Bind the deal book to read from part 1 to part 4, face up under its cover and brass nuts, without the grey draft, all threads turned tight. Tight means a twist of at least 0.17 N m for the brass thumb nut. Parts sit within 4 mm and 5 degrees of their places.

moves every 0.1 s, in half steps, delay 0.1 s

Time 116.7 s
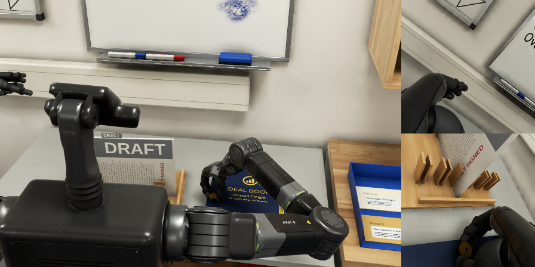C530 R510719539500600499437501578018t515531624i524564625m507564625r490540562l479540556e571688461 L374639565585530543544501410096t515512623i521394624m504394625r487393622l472396602e337694484

R500498500500604500500m499494498l500500498
R500498500502606499500t501508498i499497499m499495498
R500498500502574499500t500503500i500499500m500498500r500500501l500500501
Rt501500500i500501500m501501500
R502498499498470499500t501499500i500502500m501502500
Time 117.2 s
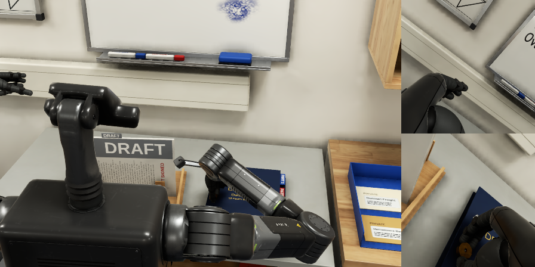C530 R509719539499600500517500599018t514530624i524563625m506564625r491540559l479540554e564695466 L374639565585530543544501410096t515512623i521394624m504394625r487393622l472396602e337694484

R502500499498418499500t501499500i500503500m500503500
R504498499500398500500t500498500i500503500m500503500
R504496499501396502500t500497500i500503500m500503500e533462475
R502496499501400502500i500503500r500500501
R500498500501400502500t500497500m500502500r500500502l500500502
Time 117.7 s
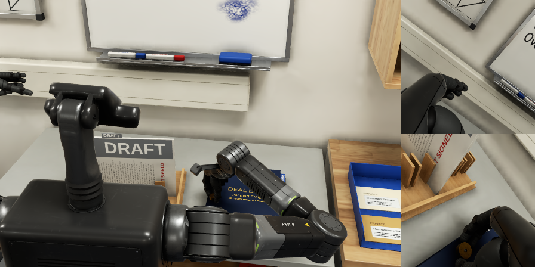C530 R510719539501600499456502590025t515527624i524567625m507568625r491540560l479540555e570688461 L374639565585530543544501410096t515512623i521394624m504394625r487393622l472396602e337694484

R500498500501398504500r499501503l500500503
R500498500501394504500i500501500r499501503
R500498500501388502500t500505500i500497500m500496500r500500504l500499503
R499498498500386500500i500496500
R499496498500404500500m500496500
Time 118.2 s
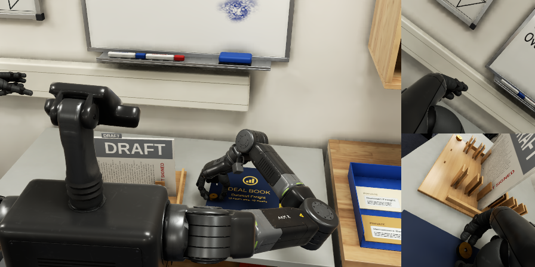C530 R510720540500600500401500516028t515525624i524569625m507569625r490541564l478539558e565687471 L374639565585530543544501410096t515512623i521394624m504394625r487393622l472396602e337694484

R499496498500450500500t500504500i500496500m500496500
R501498498500506500500t500499500i500499500m500499500
R503498495499560498500t501504499i499500500r500500499
R503498495499594498500t501508498i499499499m499499499r500500497l501501498
R501498498500608500500t501509498i499498500m499497499e553498426
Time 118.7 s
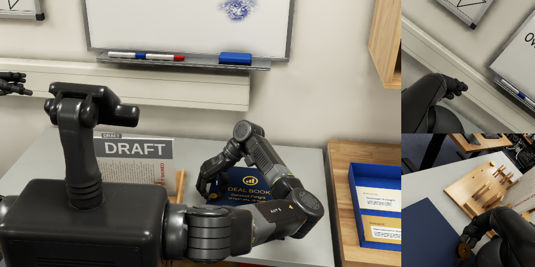C530 R510719540500600499400500492021t514528624i524564625m507564625r490540566l478539559e561687476 L374639566585530542544501410096t515512623i521394624m504394625r487393622l472396602e337694484

R500498500502610499500t501508498i500497499m499495498r500500497l501501497
R499498498502606499500t501508498i499496499r500500497e529502447
R499498498502602501500l500500498e505534464
R500498500501604502500t501509497i499495499m500495498r500500497l500500498e487548483
R500498500500606500500l500500498
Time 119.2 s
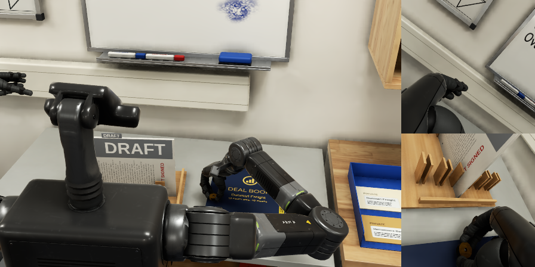C530 R510719539501600499437501577017t515531624i523564625m506564625r491540561l479540556e570689461 L374639565585530543544501410096t515512623i521394624m504394625r487393622l472396602e337694484

R500498500499608498500r500500497l500501498
R501498502501604498500t501507498i499497499m500497499e459524542
R502498501502570499500t500502500i500499500m500499500r500500501l500500501
R502496499499526498500t501500500i500501500m500501500
R502498499498464499500t501500500i500502500m500502500
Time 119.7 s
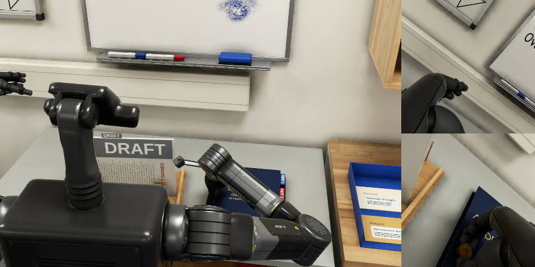C530 R509719540499600500518500598018t514530624i523563625m506563624r491540558l479541553e563697466 L374639565585530543544501410096t515512623i521394624m504394625r487393622l472396602e337694484

R502500499499422498500t501499500i500503500m500503500
R506498498500436500500t500499500i500503500m500503500
R504498499501474502500t499498499i500503500
R500498500
Rt500499500
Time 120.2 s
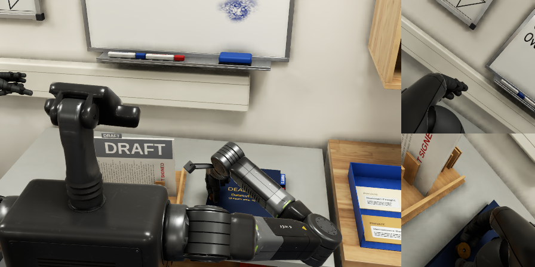C530 R510719540500600500481500598024t515527624i524567625m506567625r491540560l478540555e568693462 L374639565585530543544501410096t515512623i521394624m504394625r487393622l472396602e337694484

hold
hold
hold
R501500496t500499500i500501500m500501500r500500502l500500502
Rt500498500m500502500r500501503
Rr499501503
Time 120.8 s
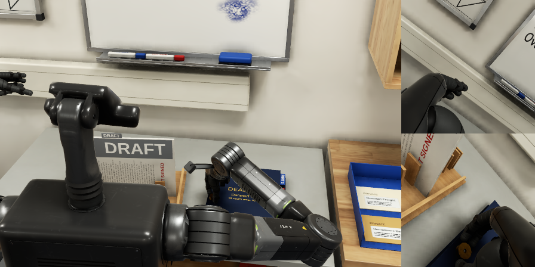C530 R510719540500600500481500598027t514526624i524568625m506568625r491540561l478540556e568693462 L374639565585530543544501410096t515512623i521394624m504394625r487393622l472396602e337694484

R500498500i500501501m501501501r499500503l500500502
hold
R499498498500476500500t501499500r500500502
R499500498500436500500r500500502l500500501e520474491
R504498499500408500500
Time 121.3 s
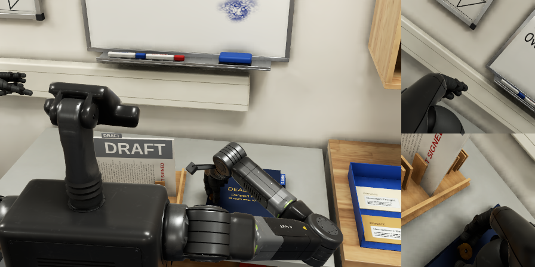C530 R509720539500600499469501595030t515524624i524570626m507569626r490540565l478540558e568693461 L374639565585530543544501410096t515512623i521394624m504394625r487393622l472396602e337694484

R504498499501402502500l501499501
R502496499501400502500
R499498498501394502500
R499498498501388502500t500502501i500496500m500497500
R498498501501386502500t500504501i500493500m500494500
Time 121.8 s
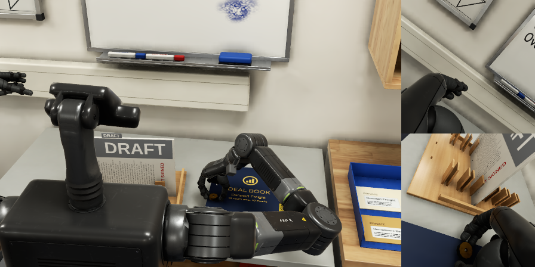C530 R510720539500600499405500532030t515524624i524569626m507569626r490540566l479539559e568688466 L374639565585530543544501410096t515512623i521394624m504394625r487393622l472396602e337694484

R498496501500394500500t500505500
R499496498500436500500t500506500i500496500m500495500
R501498496500488500500t500505499i500497499m500498499r500500499
R503500495499546498500t500509498i499495499m499497499r500500498l500500498
R503500495499588498500t501512496i499494498m499496498r500500497
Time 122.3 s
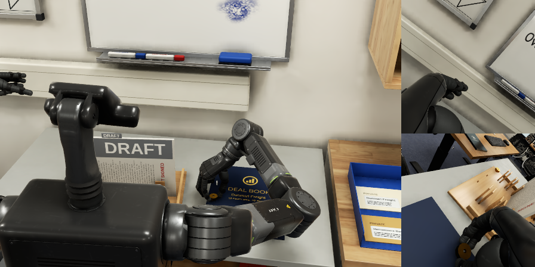C530 R509720540500600500402500480019t515528625i524562626m507562625r490540566l479539559e558687479 L374639566585530542544501410096t515512623i521394624m504394625r487393622l472396602e337694484

R503498497500608500500r500500497l501500497e555502426
R501498498500610500500t503512497i499493498m500494498r500500497
R499498498502606499500r500500497l501501498
R499498498502604499500t504511498r500500497l500500498e518508458
R499498498502602499500
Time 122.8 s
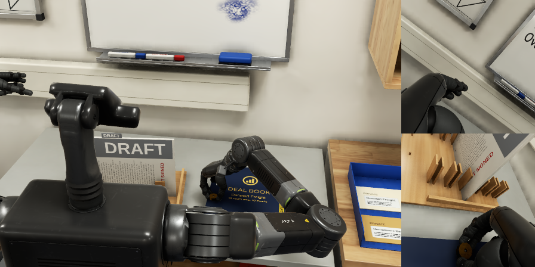C530 R510720540500600499426501567017t514530624i524562626m506562625r490540561l479540555e570687463 L374639565585530543544501410096t515512623i521394624m504394625r487393622l472396602e337694484

R499498498500602500500r500501497l500500498
R499498498500604500500
R499498498502608499500t502509497i499494498m500496498
R499498498501586498500t501504499i500497499m500498499
R499498498501548498500t499500500i499500500m500501500r500499501l500500501
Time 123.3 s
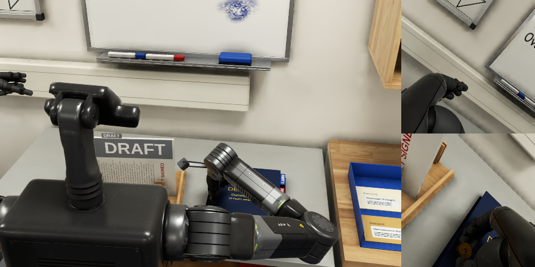C530 R510720540499600499509501600017t514530624i524562626m506562625r490541558l479540553e566693464 L374639565585530543544501410096t515512623i521394624m504394625r487393622l472396602e337694484

R500498500502488499500t500499500i500501500
R501498498500430500500t501499500i500502500m500501500
R503498497500402500500t501498500i500503500m500502500
R501496498501398502500t500497500i500503500m500504500e536460472
R502496499501398502500t500495500i500506500m500507500r500500502l500500502
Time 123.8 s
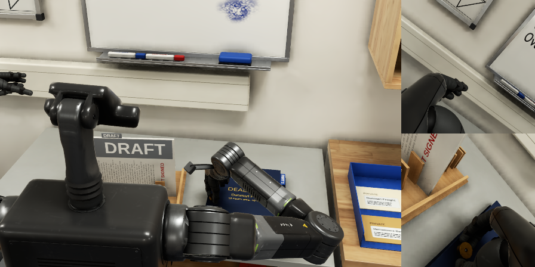C530 R510720539501600499470501595023t514527625i524566626m506565625r490540559l478540554e568691462 L374639565585530543544501410096t515512623i521394624m504394625r487393622l472396602e337694484

R502496499501400502500t501497500i500505500r500501503l501499504
R500498500501400504500i500503500m500502500r500500504
R500498500501396502500r500501503
R500498500501390502500t500505500i500496500m500497500r500500504l500500502
R500496500501386502500t500506500i500493500m500495500l500500502
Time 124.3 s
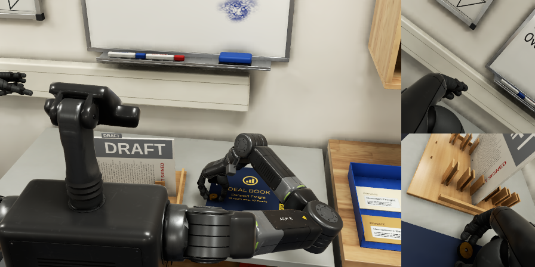C530 R510720540501600499405501532031t515524625i524570626m506570625r490540564l479539558e568687466 L374639565585530543544501410096t515512623i521394624m504394625r487393622l472396602e337694484

R499496498501394502500t500506500i500493500m500495500
R499496498500436500500t500505500i500495500m500495500
R499498498500488500500t500501499i500498499m500500499
R501500498499546498500t500505498i499496498m500499499r500500499l500500499
R501500498499588498500t500510497i499495498m500497499r500500497l501500497
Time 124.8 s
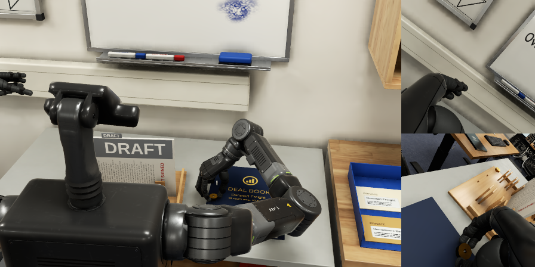C530 R509720540500600499402499480020t515529625i524563626m506565625r490540566l479539560e559686479 L374639566585530542544501410096t515512623i521394624m504394625r487393622l472396602e337694484

R503498497501606498500t501512497i499495499m500496499
R501498498502608499500i499494499r500500497l501501497e550494429
R499498498502606499500t503510498m500496499r500500497l501500497
R498498499502604499500t504509498i499492498e512520460
R499498498500602500500i499493498r500500497l500500498e490548478
